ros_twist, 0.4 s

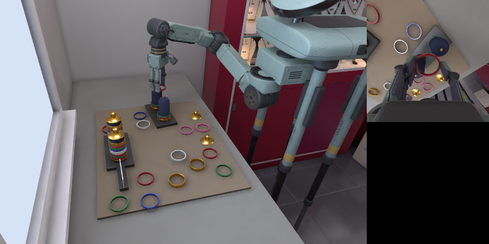R 634 -179 171, 0 1 -100, -65 -76 -1, 58. Base. Camera 811 860 691, -23 -79 -56, -97 25 4

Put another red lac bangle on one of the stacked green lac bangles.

twist: {linear: {x: 0.009, y: -0.098, z: -0.016}, angular: {x: 0.01, y: -0.01, z: 0.04}}
gripper: {position: 0.048}
cmd_vel: {linear: {x: 0.000, y: 0.000}, angular: {z: 0.000}}
